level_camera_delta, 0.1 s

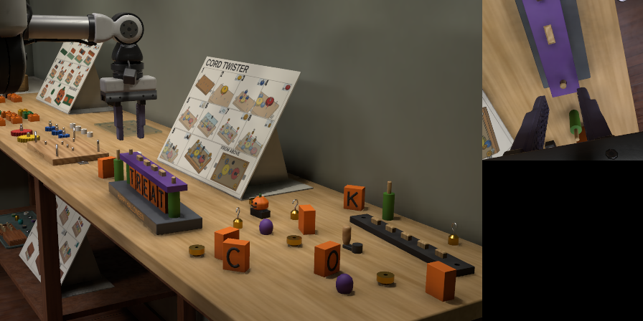R -238 302 1516, 1 100 -1, -91 1 -42, 34. Base. Camera 434, 0 23 97, 100 0 0

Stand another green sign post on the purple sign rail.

R477506550501501501500 B500500500
